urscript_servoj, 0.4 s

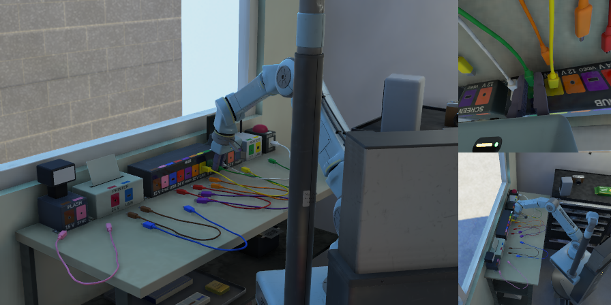R joints -11 47 14 76 -20 52 -32, 677 229 43, 19 17 -97, -67 75 0, 11. Torso joints 403. Base. Camera -1134 526 651, 94 -17 -29, -18 -98 1
servoj([-0.1947, 0.8136, 0.2374, 1.3315, -0.3508, 0.9021, -0.5555])
rq_move(215)
set_torso([0.403])
set_base([0.000, 0.000, 0.0000])

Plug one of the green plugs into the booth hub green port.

servoj([-0.2013, 0.8268, 0.2352, 1.3023, -0.3561, 0.9205, -0.5602])
rq_move(253)
set_base([0.000, 0.000, -0.0001])
